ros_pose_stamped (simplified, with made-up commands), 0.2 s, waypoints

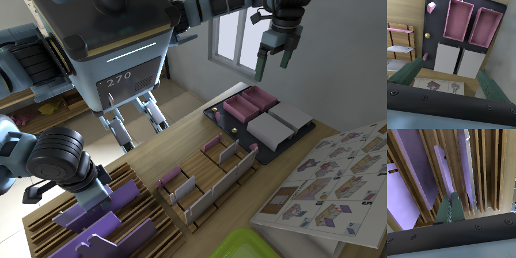R 441 -292 851, 1 0 -100, -100 0 -1, 4. L 495 292 999, 0 0 -100, 10 99 0, 110. Base. Camera 746 -237 1322, -53 43 -73, 66 75 -4
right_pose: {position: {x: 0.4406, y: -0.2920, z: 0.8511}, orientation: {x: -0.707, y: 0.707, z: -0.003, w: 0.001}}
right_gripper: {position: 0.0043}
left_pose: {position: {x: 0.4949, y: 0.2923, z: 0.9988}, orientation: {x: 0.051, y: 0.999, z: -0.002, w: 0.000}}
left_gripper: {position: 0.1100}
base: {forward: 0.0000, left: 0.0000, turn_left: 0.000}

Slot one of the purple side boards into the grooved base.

right_pose: {position: {x: 0.4412, y: -0.2898, z: 0.8761}, orientation: {x: -0.710, y: 0.704, z: -0.003, w: 0.001}}
right_gripper: {position: 0.0000}
left_pose: {position: {x: 0.4947, y: 0.2923, z: 0.9986}, orientation: {x: 0.051, y: 0.999, z: -0.002, w: 0.000}}
